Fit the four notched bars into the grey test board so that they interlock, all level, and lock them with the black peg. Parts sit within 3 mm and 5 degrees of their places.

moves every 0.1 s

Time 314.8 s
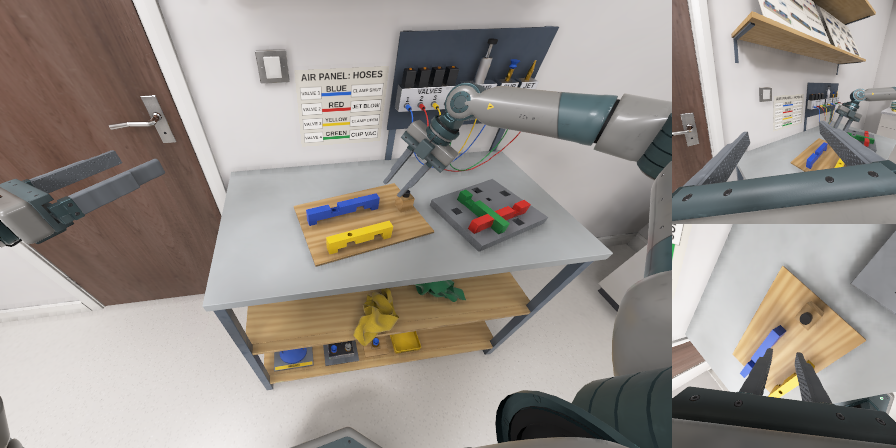C545 R539617401456590506569538439041e623545334 L416562349550507586586482452128e375630248

R457498499483517501500e462494527
R458499499483518499500e460497527
R458499499483518498500e458496526
R458501499482517498500
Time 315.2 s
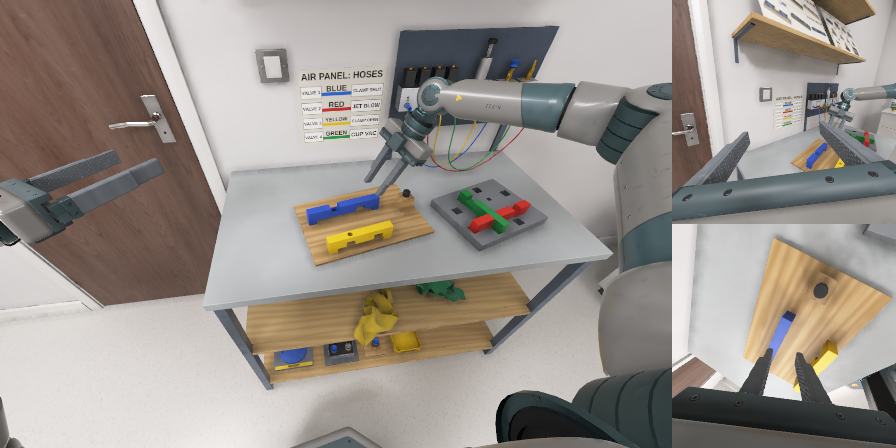C545 R523617401456590496553522418041e611543342 L416562349550507586586482452128e375630249

R457504499483517497500
R457507500484516497500
R462514500488513497500
R470518500492508498500
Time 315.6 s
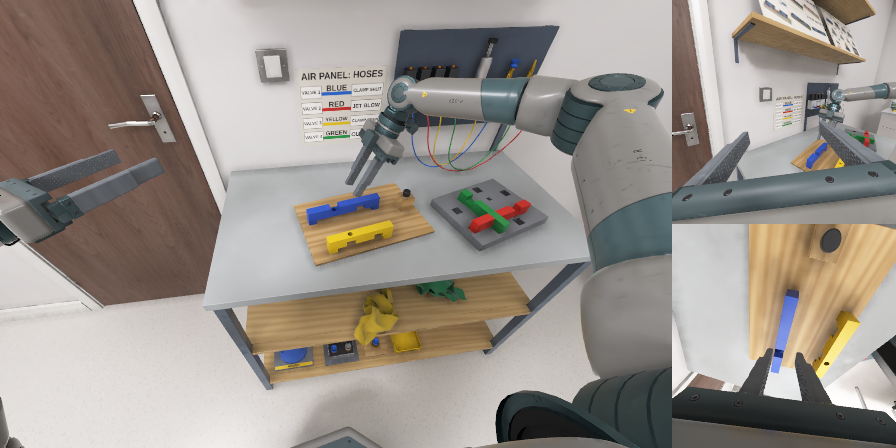C545 R509619401458590487537504407041e597543350 L416561349550507586586482452128e375629249

R482517499
R490513499499502499500
R496508499
R499505499
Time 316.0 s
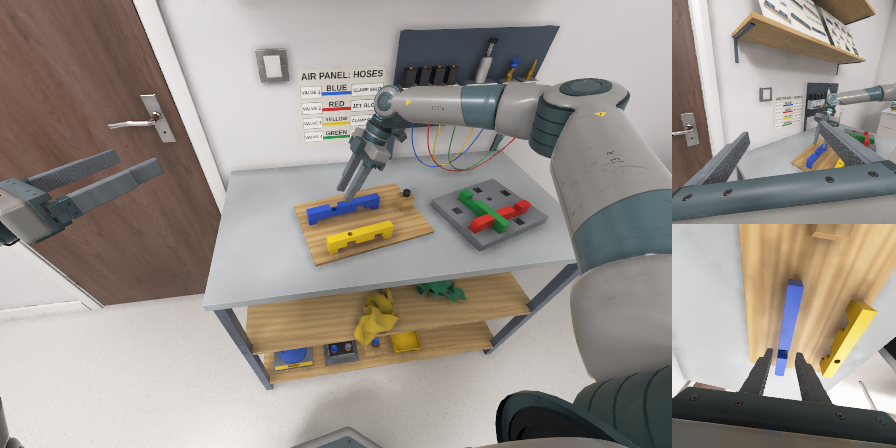C545 R505624401459590485534500406041e592545352 L416561349550507586586482452128e375629249

hold
hold
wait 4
R501500499
hold
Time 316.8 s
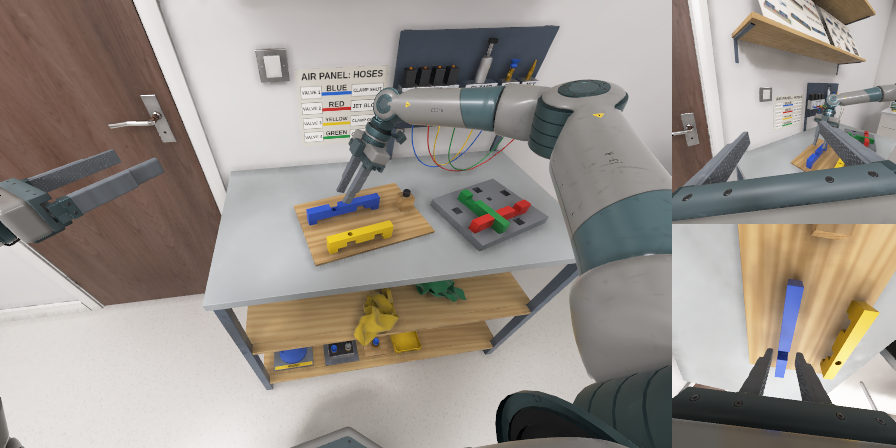C545 R505625401459590486534500406041e592546352 L416561349550507586586482452128e375629249

hold
hold
R500507499
R500514499500500501500
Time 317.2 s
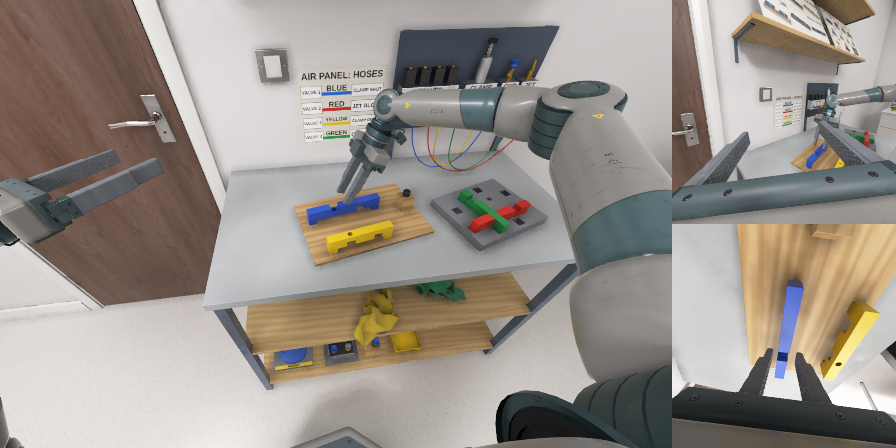C545 R505626401459590486534500406041e592546352 L416561349550507586586482452128e375629249

R500522499
R500525500
R500524500500500500500
R500520499
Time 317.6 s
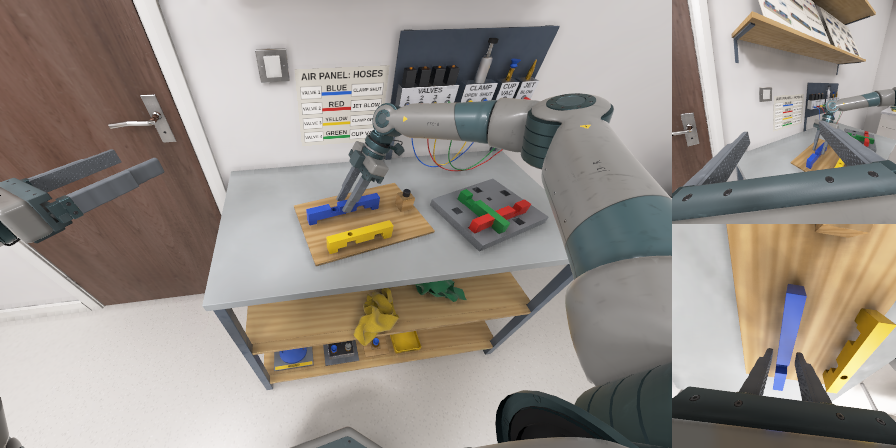C545 R505634401458590485534500406041e591551352 L416561349550507586586482452128e375629249

R500512499
hold
hold
R500500499
R500499499500500500460
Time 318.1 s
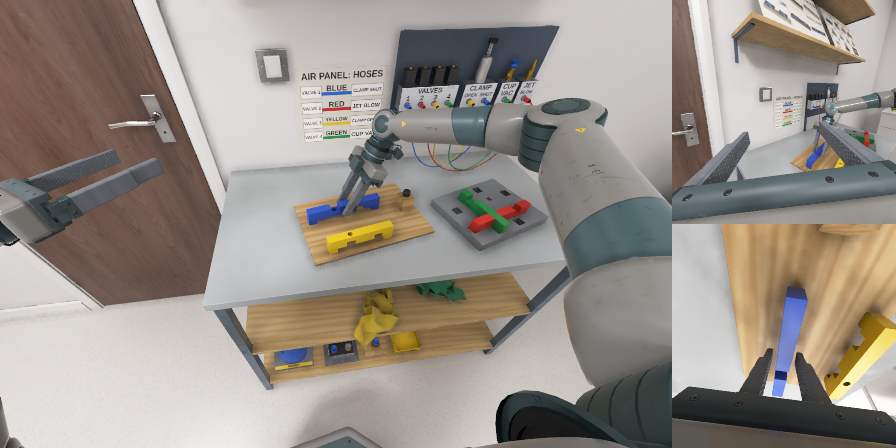C545 R505637401458590485534500406041e590552352 L416561349550507586586482452128e375629249

hold
hold
hold
R500492499
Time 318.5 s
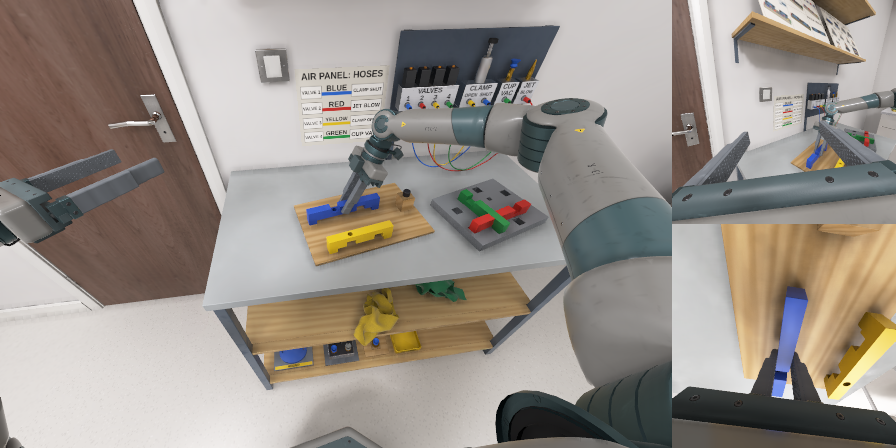C545 R505637401458590485534500406023e590553352 L416561349550507586586482452128e375629249

R500480499
R500467499
R500458499
R501462498
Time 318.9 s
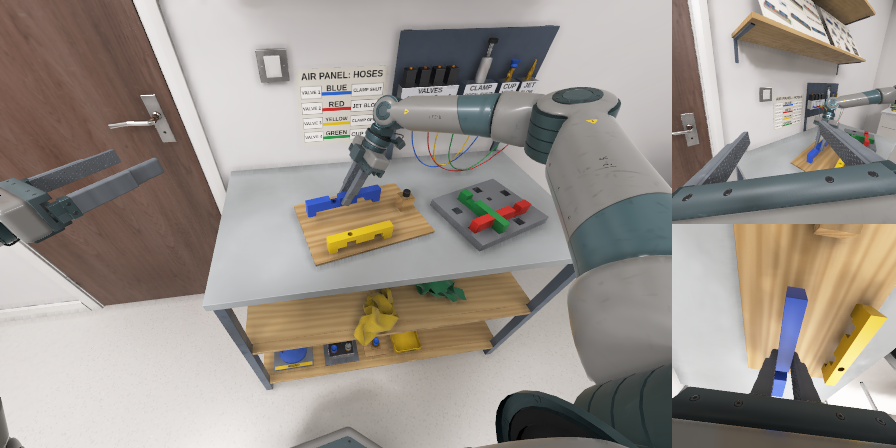C545 R504627401458590486534500406023e591548352 L416561349550507586586482452128e375629249

R500474499
hold
R500496499
hold
